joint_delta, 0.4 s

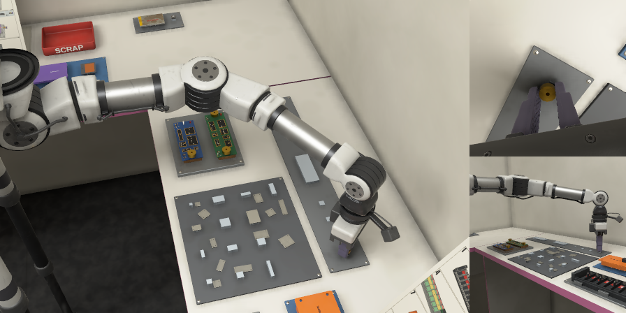R joints -2 91 104 60 82 78 -4, 825 -297 21, 0 0 -100, -79 -61 0, 20. Torso joints 662. Base. Camera 389 -861 1018, 21 65 -73, 95 -31 0

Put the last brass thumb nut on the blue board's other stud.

R479523492534490513462480
